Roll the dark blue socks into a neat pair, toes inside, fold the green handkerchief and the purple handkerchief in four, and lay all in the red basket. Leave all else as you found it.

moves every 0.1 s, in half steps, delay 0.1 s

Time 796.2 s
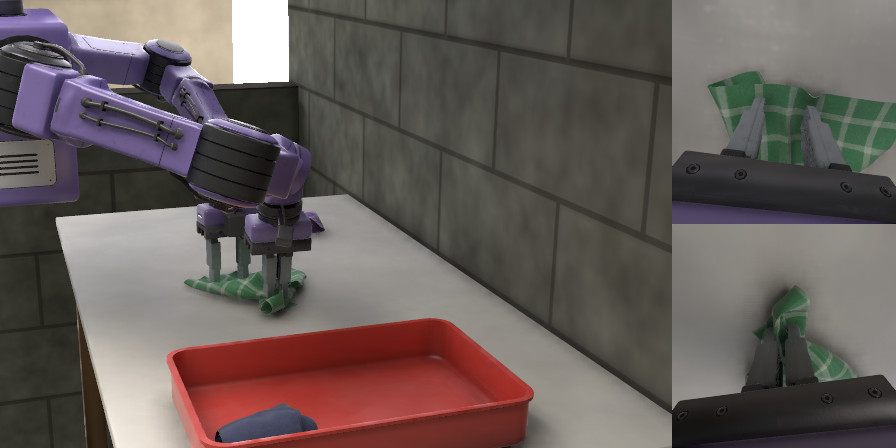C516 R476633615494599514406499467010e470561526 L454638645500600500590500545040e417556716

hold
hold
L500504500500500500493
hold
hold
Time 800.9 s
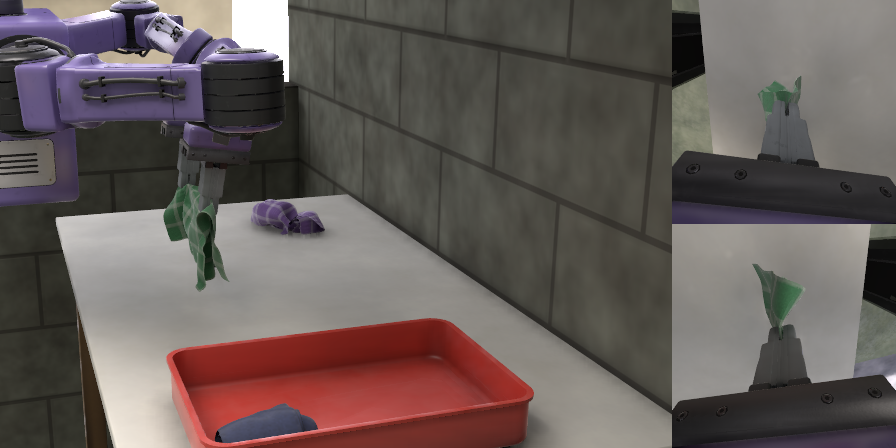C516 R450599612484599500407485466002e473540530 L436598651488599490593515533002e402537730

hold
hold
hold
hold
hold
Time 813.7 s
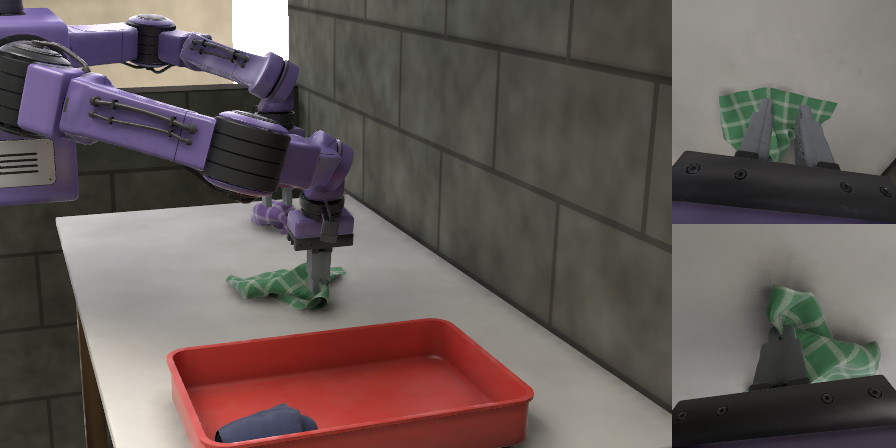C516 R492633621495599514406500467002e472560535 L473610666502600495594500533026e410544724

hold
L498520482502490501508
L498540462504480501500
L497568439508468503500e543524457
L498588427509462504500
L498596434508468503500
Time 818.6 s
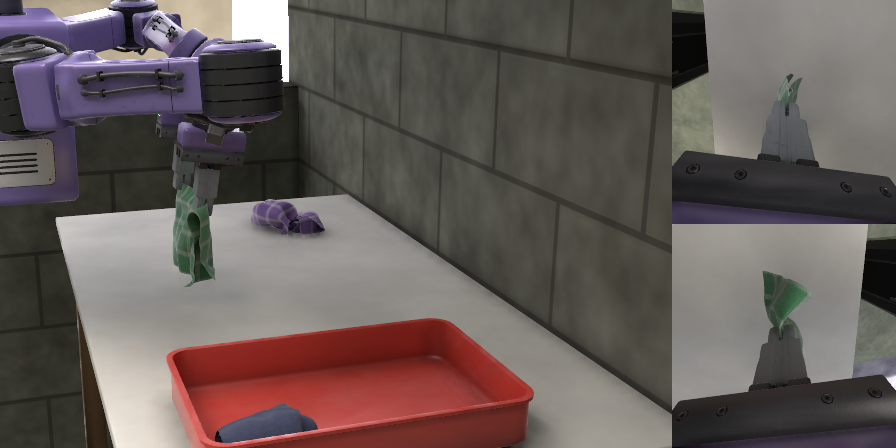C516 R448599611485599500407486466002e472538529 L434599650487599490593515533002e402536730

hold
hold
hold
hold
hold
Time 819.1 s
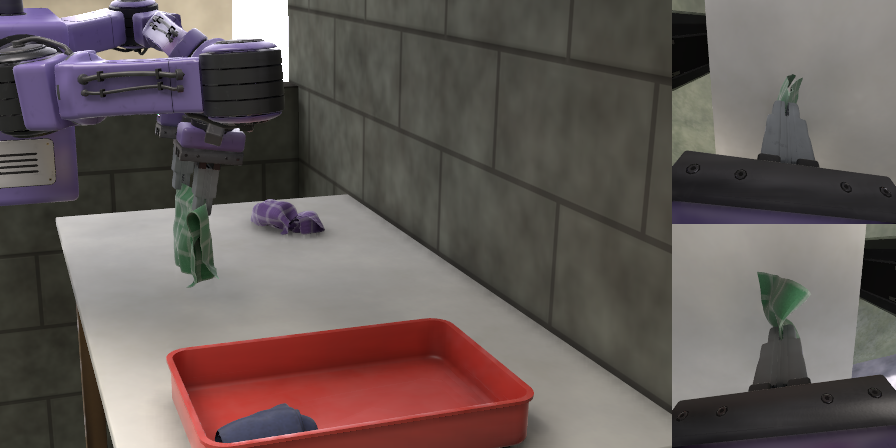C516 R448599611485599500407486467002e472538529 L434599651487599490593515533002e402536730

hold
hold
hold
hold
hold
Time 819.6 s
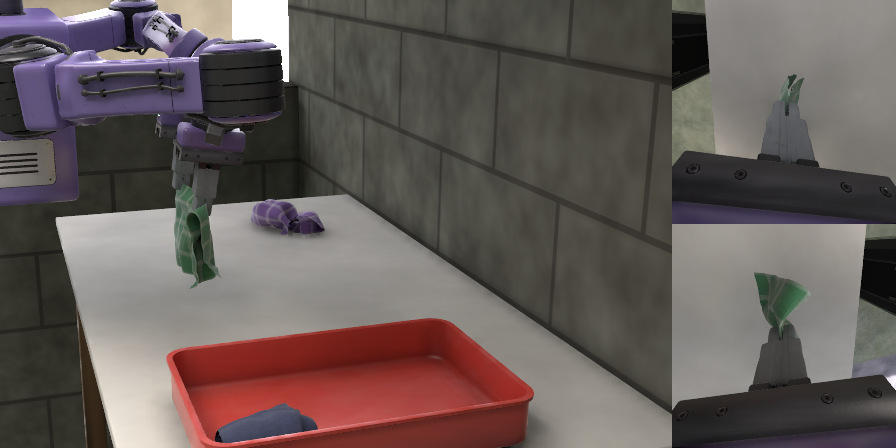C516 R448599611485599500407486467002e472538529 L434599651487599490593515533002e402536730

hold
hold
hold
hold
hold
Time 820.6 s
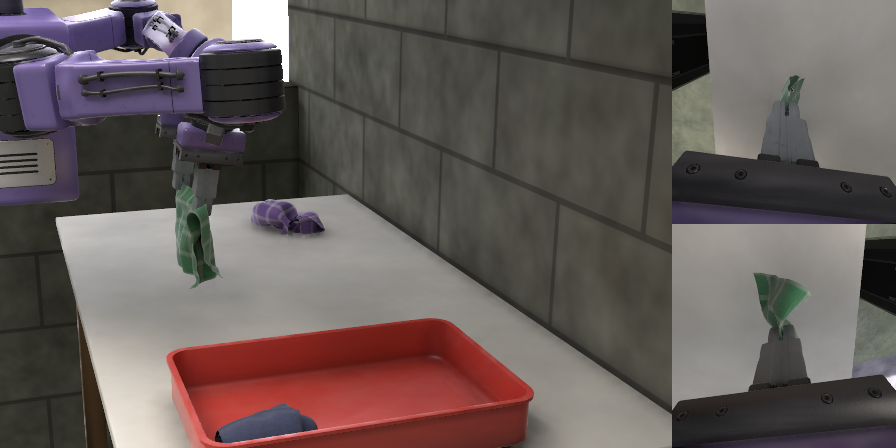C516 R448599611485599500407486467002e472538529 L434599651487599490593515533002e402536730

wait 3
R502504501499500502500 L502504501
R514520505495500507500 L515520506498502506500
R527542510493500513500 L533542512499502512500
R549568518489500519500 L556568521498502520500
R564588524485498524500e517552549 L575588526496502526500e544554473
R576600528483498527500e515562562 L587600530495502531500e554562462
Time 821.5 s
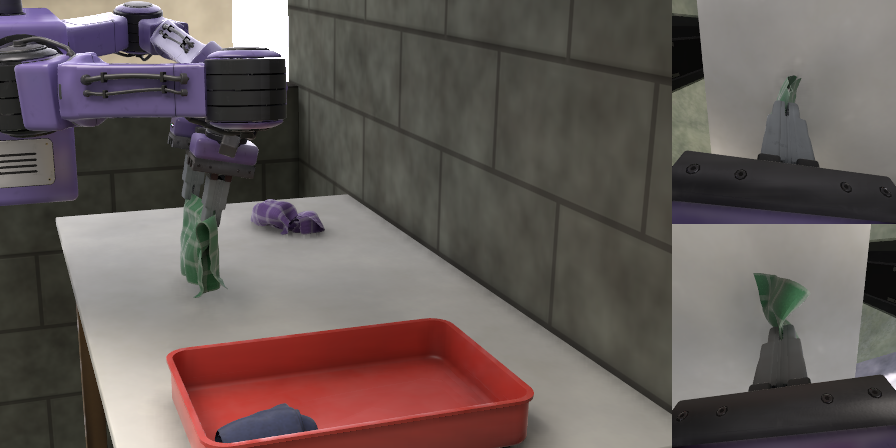C516 R452605613478598496408478467002e473540532 L439605652480598490592522532002e404538729

R582604529483498530500e513566571 L590604532494502533500e557568452
R588602531485500531500e509566580 L594602533491500533500e558568443
R593598532487500532500e504566591 L596598534491500533500e563570429
R599592534487500535500e497566606 L602592536488500533500e566570412
R603584535488500533500e489564625 L604584537488500533500e571568391
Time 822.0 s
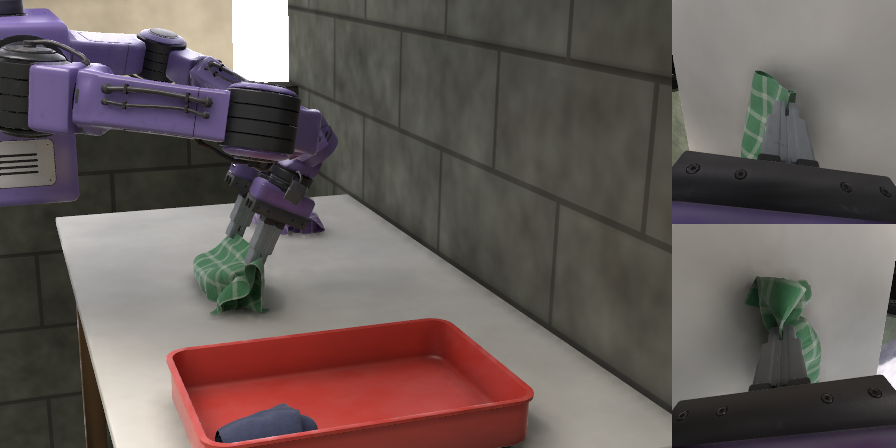C516 R467622618461591486414458470002e476552546 L454622658461591486586542530002e415550719

R594566533491500530500e482556628 L594566533489500529500e565560382
R577546526493500524500 L577548526491500523500
R549526518 L548526515494500515500
R523510509497500508500
R509502504 L509502501
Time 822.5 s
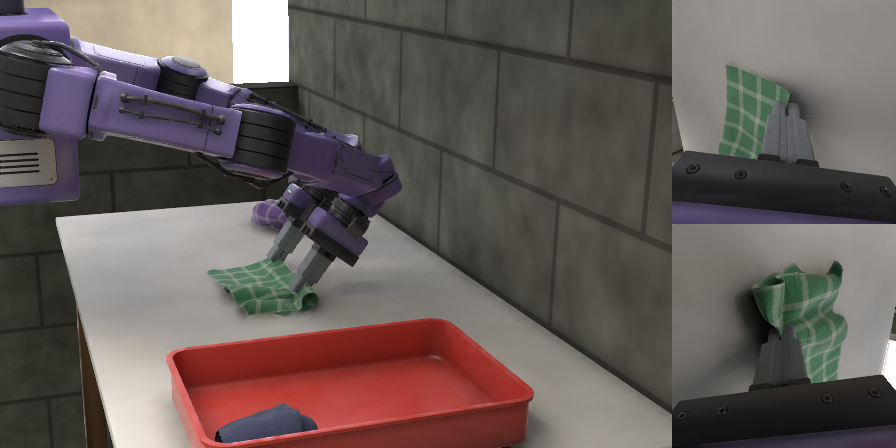C516 R484635624443580480425440474002e473562568 L472635664443580480576560526002e427562699

hold
hold
hold
R500500500500500500518 L500500500500500500518
hold
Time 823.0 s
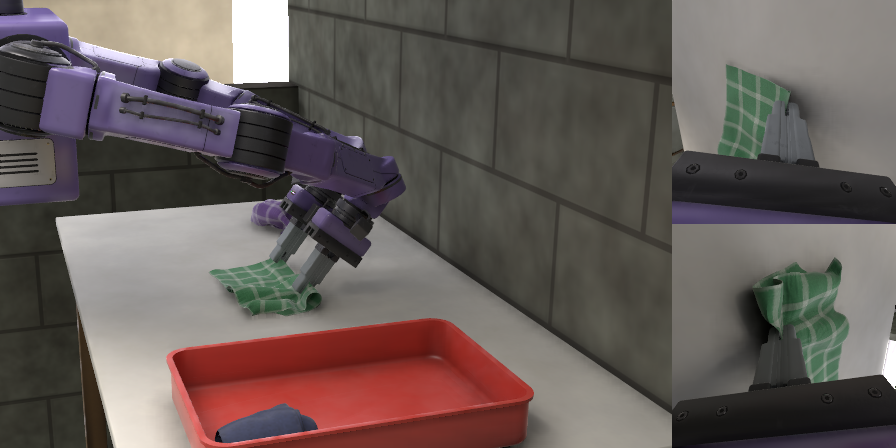C516 R485635625443579479425439474002e472563571 L473635664443580480575561526002e428562696

R500500497 L499498502
hold
hold
L499500502
R504496501 L502498501
R523486506 L514486505
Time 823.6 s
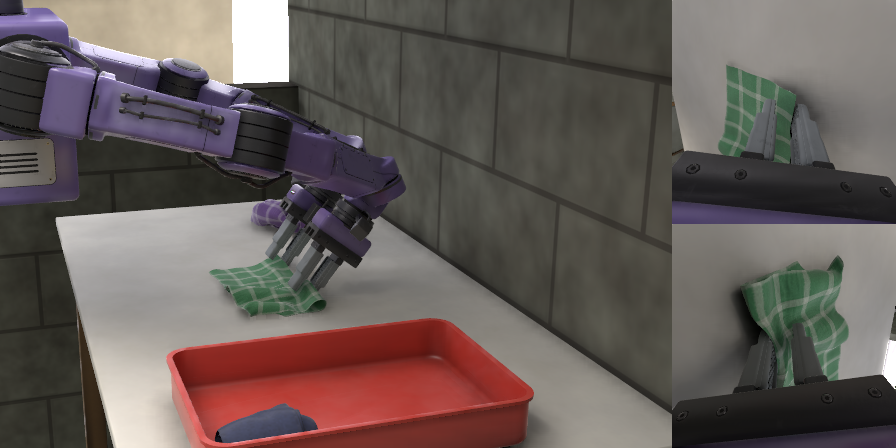C516 R485635624443579479425439474020e472563570 L472635665443580480575561526020e428562696

R541472512502500497500 L527470507501498498500
R539456504506500485500 L523454509505498486500
R524442490511500471500 L509442509511498474500
R502430470516500457500e534434367 L485432507516500457500e455430618
R481418454518500447500e526428334 L466420503518500447500e435424628
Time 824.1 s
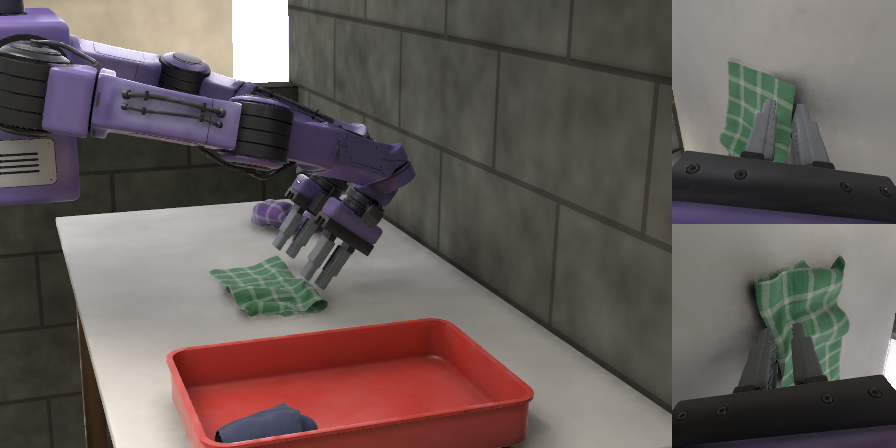C516 R490630625447583481422444473020e473559570 L476630666447583481578556528020e428558698

R466410444521500439500e508430324 L453412501520500438500e417424630
R458404438524500436500e490432328 L447404499522500435500e412424612
R457408440523500437500e477440346 L447406499521500436500
R463420449520500448500 L455420497517500448500
R472440460515500462500 L465440497512500462500
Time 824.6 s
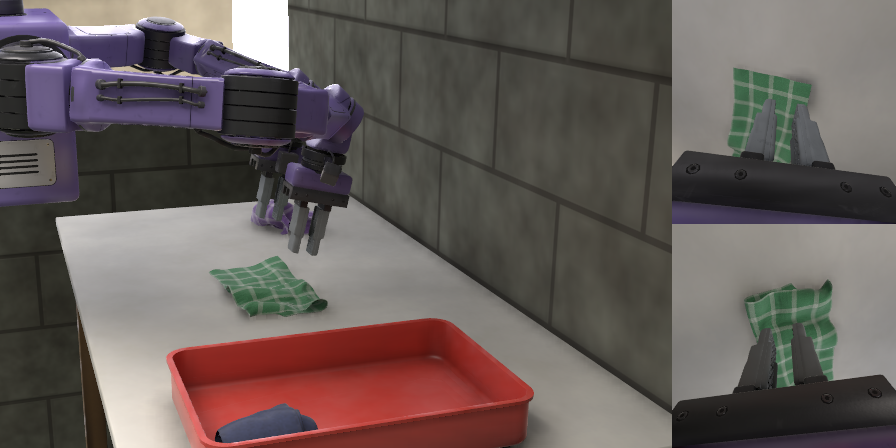C516 R485614615483598494407482467020e475546538 L468614667483598494592518534020e413544721

R485466477508500479500 L480466498506500477500
hold
R500496497
hold
hold
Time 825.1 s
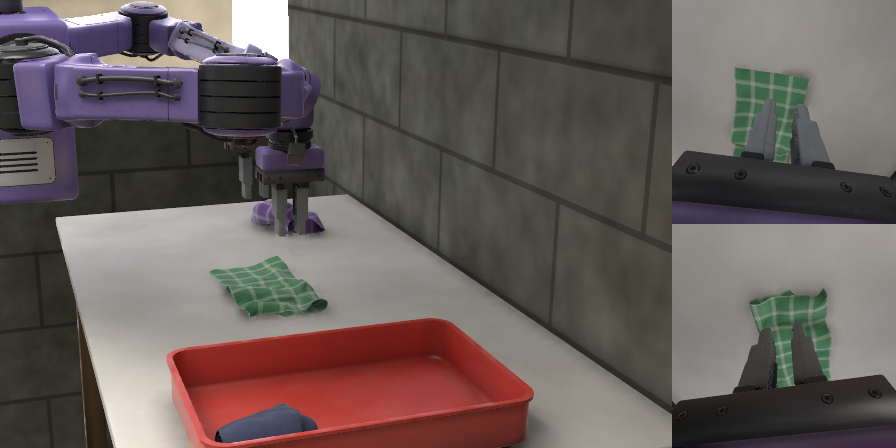C516 R482606610500600500406500467020e472541527 L464606666500600500594500534020e407538727

hold
R495504507500514500540 L507500517501498498500
R492508519500532500540 L519504538501494498500
R486516534498556499539 L533506568502490497500e478510516
R480520545498574499500 L543510587501486496500e474512519
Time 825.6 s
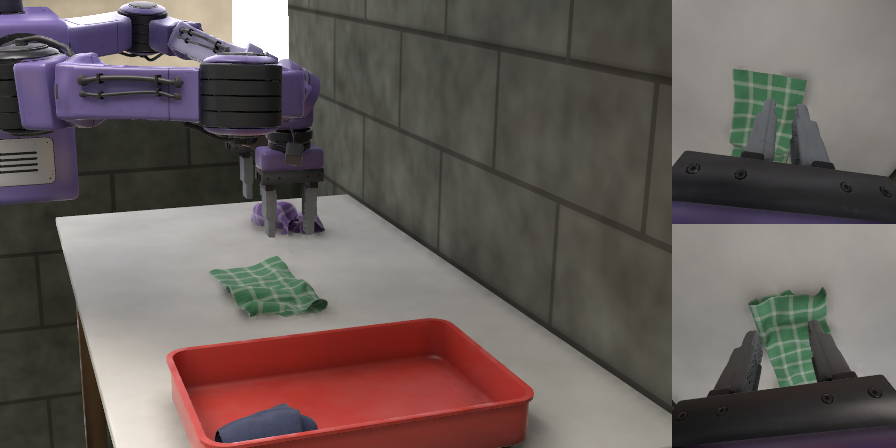C516 R481607611500600500404500472060e472541528 L465606668501600500594499535020e406538727

R477524553498588499500 L551510603502482494500e474518519
R475526556500596500500 L556510611502480494500
R475526556500598500500e513490564 L556510614502480494500
R475528556500600500500e512490563 L556512614502480494500
R474528553500600500500e509490563 L556512614502480494500
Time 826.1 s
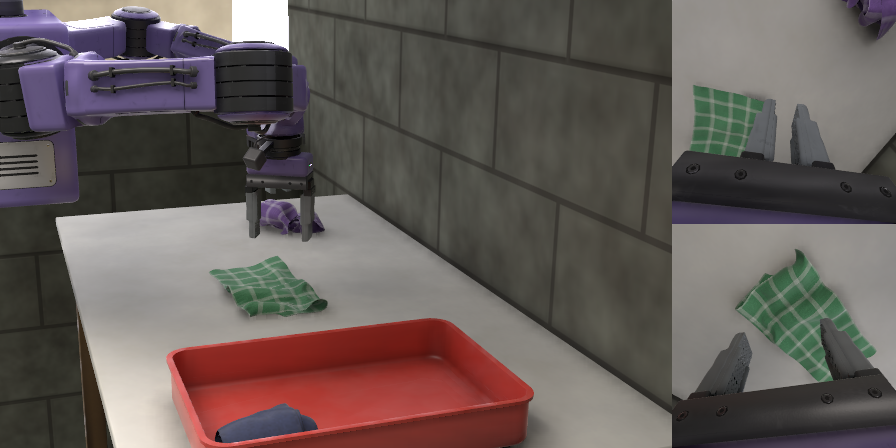C516 R477611620500600500403500526074e475539538 L474608687504600501589496545020e402541730

R475530551500600500500e507490559 L556512614502480494500
R476530547500598500500e504490560 L556512614502480494500
R480532545501596498500e503496554 L556510611503480492500
R481542540501580498500 L546508594502484494500
R484552536501562498500 L535506572502488494500
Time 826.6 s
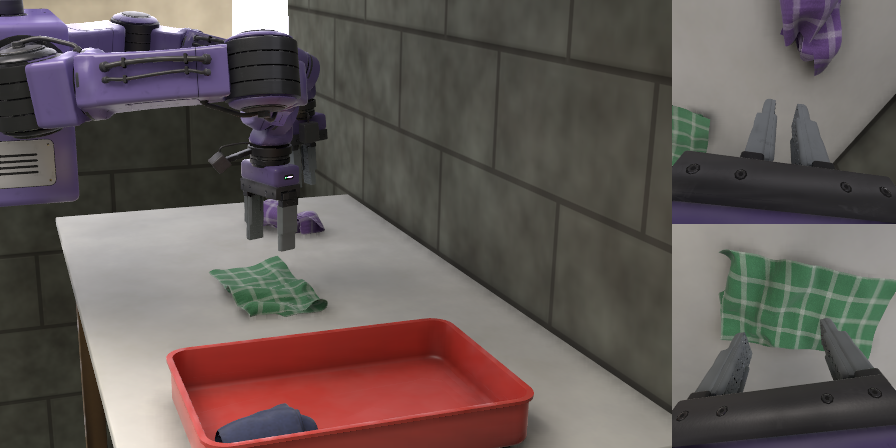C516 R473617630500600499439500580074e476537550 L485610708507600502582493556020e401543731

R486568527500538500500 L520502541
R492580519e501542533 L510500520
R493586510e501550526 L505500506501498498500
R497584505e499552519 L502500501
R499568502e499542509
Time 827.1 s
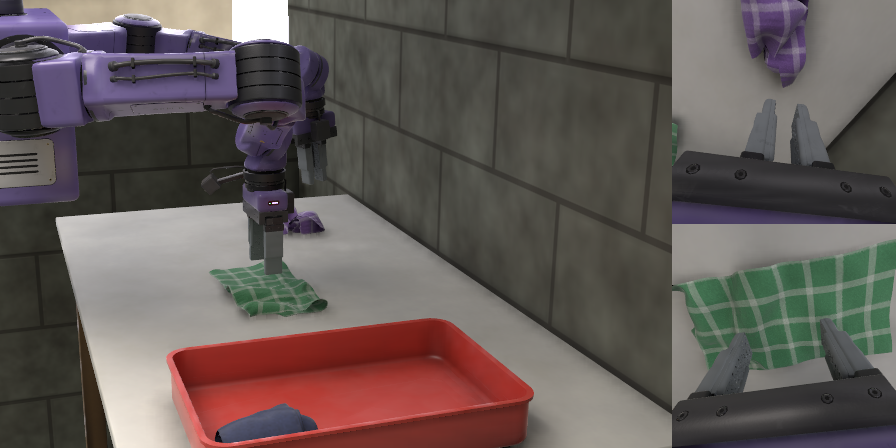C516 R470629635500600499464501593074e476542558 L489611718509600503579491561020e402544730

R500548500
R500528500
hold
hold
hold
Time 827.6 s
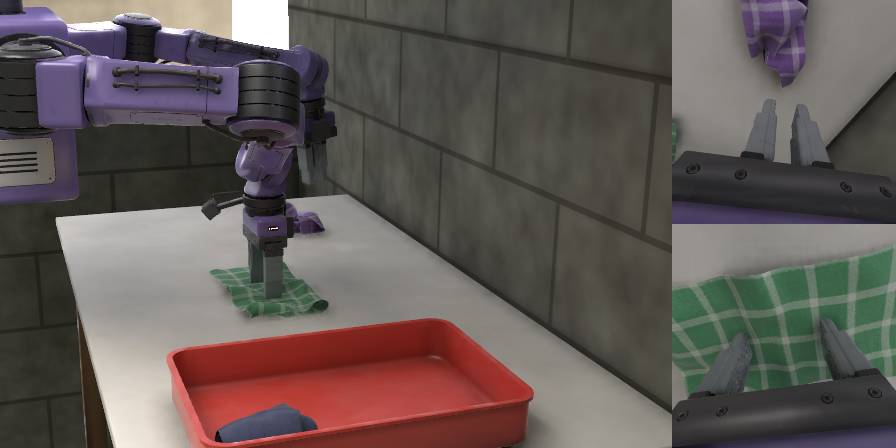C516 R470638636500600500464500593073e476548560 L489611718509599504579490561020e402544730

hold
hold
R498508499500500500490
R498508499500500500490
R500508497500500500490
R500508497499500502490
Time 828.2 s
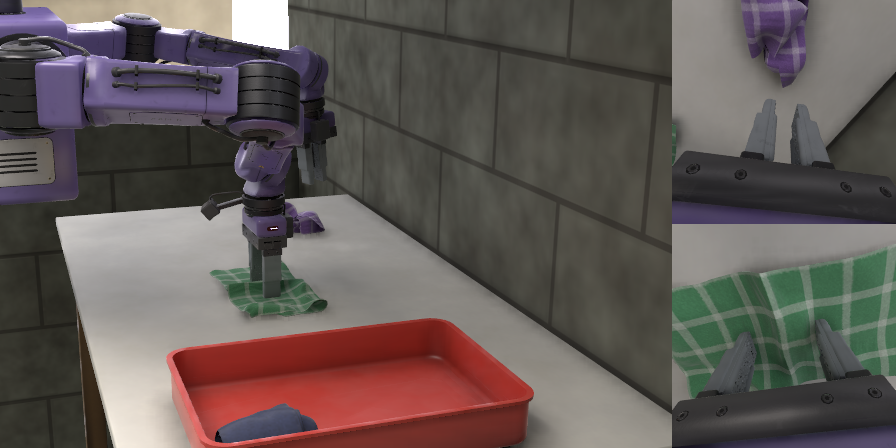C516 R470638636500600500464500593064e476548560 L489611718509599504579490561020e402544730

R501508498499500502490
R501508498499500502490
R501508498500500500490
R501508498500500500490
R501508498500500500490
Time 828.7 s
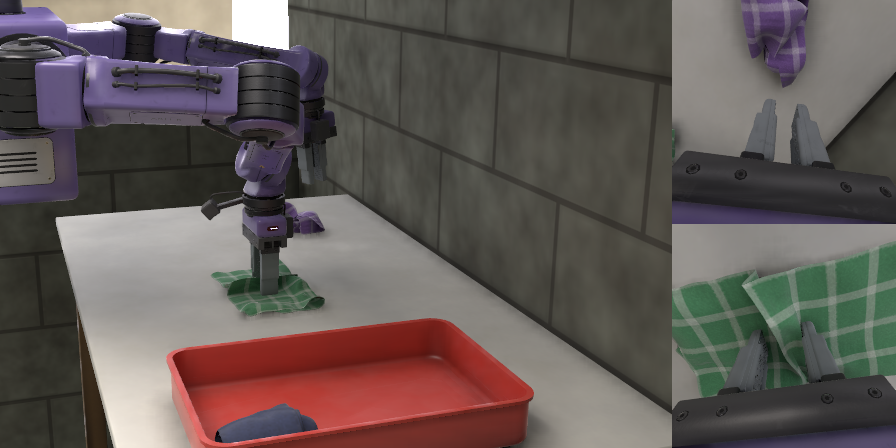C516 R470638636500600500464500593035e476548560 L489611718509599504579490561020e402544730

R501508498499500502490
R501508498499500502490
R500508497500500500490
R500508497500500500490
R500508497500500500492
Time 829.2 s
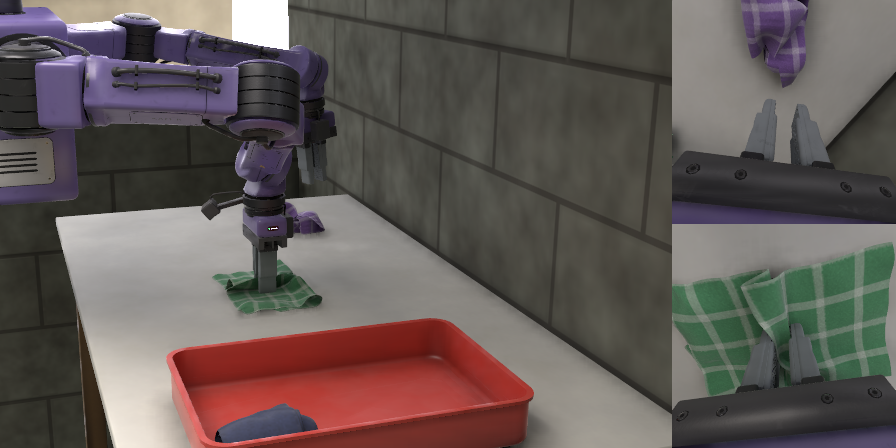C516 R470638636500600500464500593011e476548560 L489611718509599504579490561020e402544730

R501508498499498502494
R501508498499498502495
hold
hold
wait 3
R500506497512502504500
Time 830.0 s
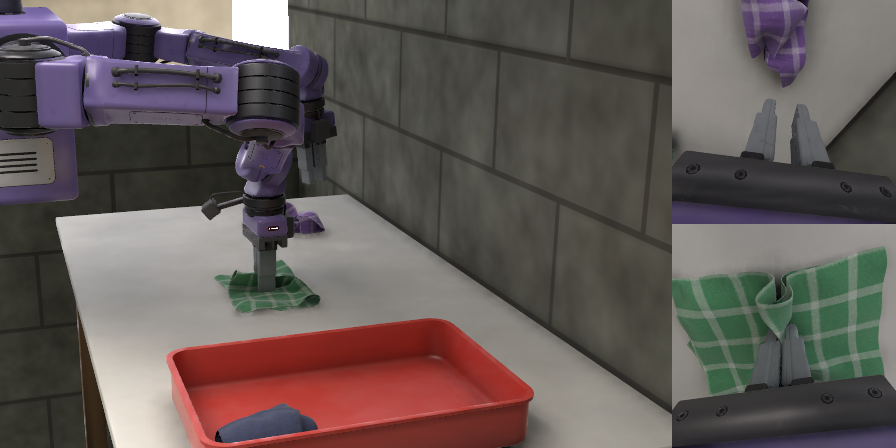C516 R470638636500600500463500593006e476548560 L489611718509599504579490561020e402544730

R500504500527502510500
R500498500546502518500e497536394
R500494500561500524500
R498488499571500528500
R498480499575500529500
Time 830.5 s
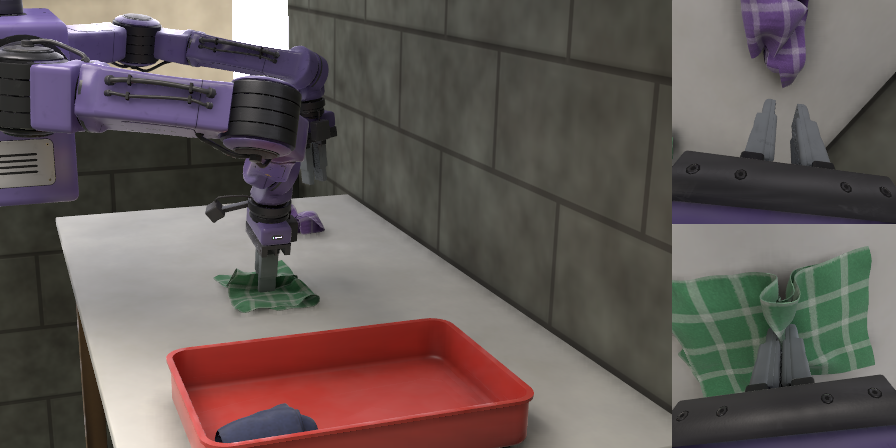C516 R470637636491597522465476591006e476551549 L489611718509600504579490561020e402544730

R500462500575502526500
R503440500570502526500e452544385
R504428498556502518500e456532410
R504428498541502515500e468514435
R504446498e481504462 L500500500
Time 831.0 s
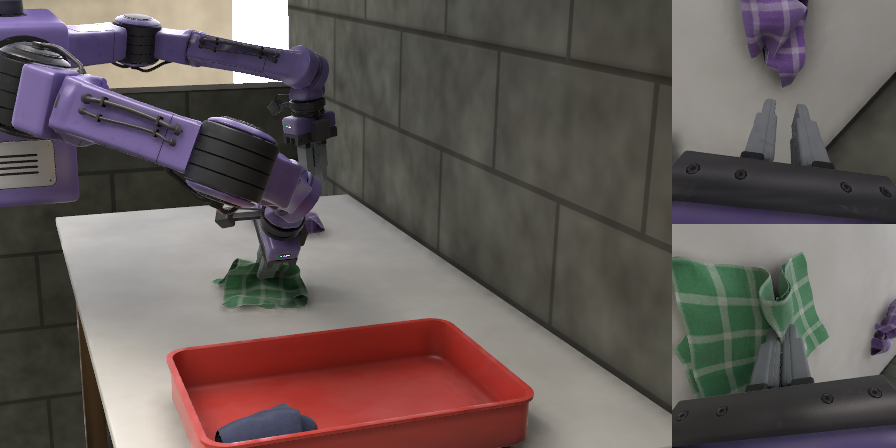C516 R470629636476576561473434571006e469560525 L489611718509599504579490561020e402544730

R503468500512500504500
hold
hold
hold
hold
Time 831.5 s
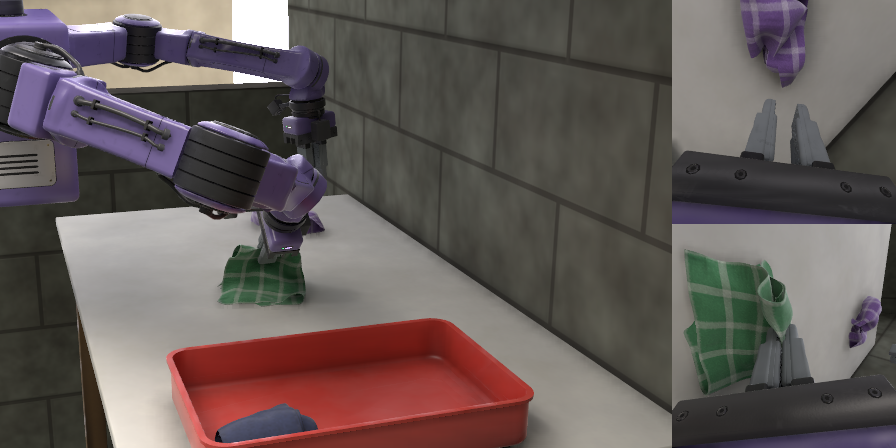C516 R470623636474570567475429566006e467561520 L489611718509600504579490561020e402544730

hold
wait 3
R501474496
R503446490
R509410477
R517392463
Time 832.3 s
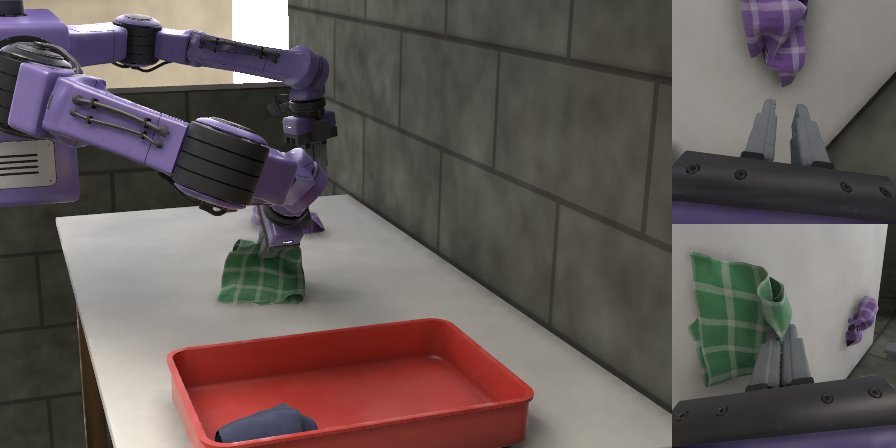C516 R471619635474570567475429566006e467559520 L489611718509600504579490561020e402544730

R531396436e469460441
R546414412
R558440392502498501500
R566460380
R568472374
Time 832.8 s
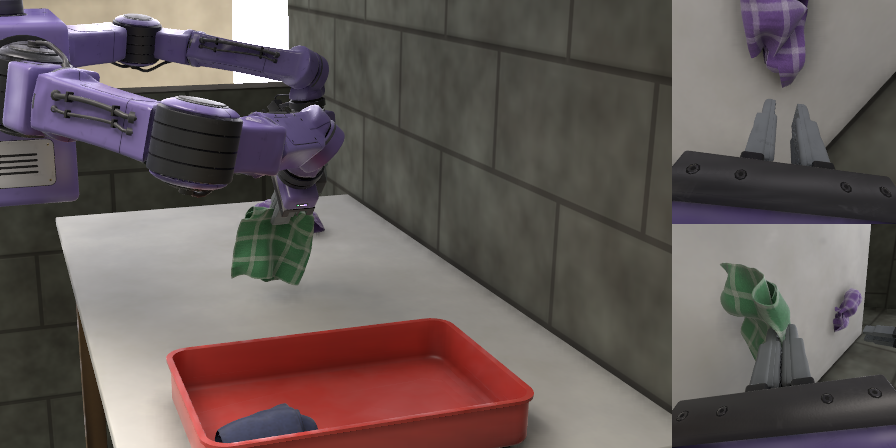C516 R478602621475570567475429566006e461552509 L489611718509600504579490561020e402544730

R570478371
R570480371500498500500
R570482371
R570484375
R564484383500498500500
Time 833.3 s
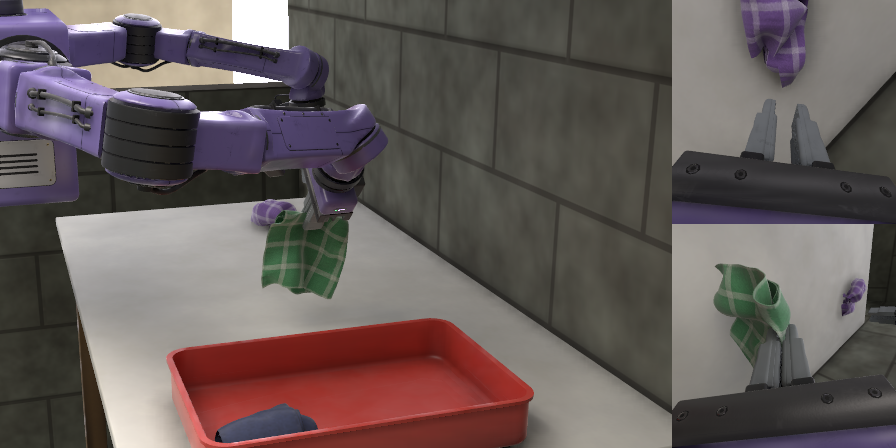C516 R490598599474570567475428565006e451548498 L489611718509600504579490561020e402544730

R553488405
R537490431
R522494459e494506498
hold
hold
